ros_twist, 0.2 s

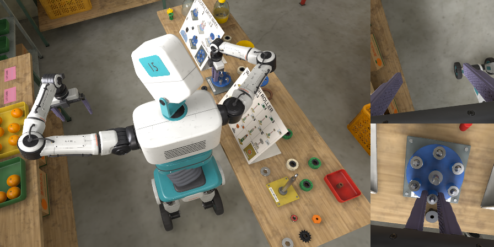R 496 -335 75, 0 0 -100, -100 -6 0, 21. L 355 455 240, 0 0 -100, 0 -100 0, 128. Base. Camera -511 79 1313, 51 -10 -85, -28 -96 -5

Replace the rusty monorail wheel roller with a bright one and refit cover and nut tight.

right_twist: {linear: {x: 0.000, y: 0.000, z: 0.000}, angular: {x: 0.00, y: 0.00, z: 0.00}}
right_gripper: {position: 0.033}
left_twist: {linear: {x: 0.000, y: 0.000, z: 0.000}, angular: {x: 0.00, y: 0.00, z: 0.00}}
left_gripper: {position: 0.128}
cmd_vel: {linear: {x: 0.000, y: 0.000}, angular: {z: 0.00}}
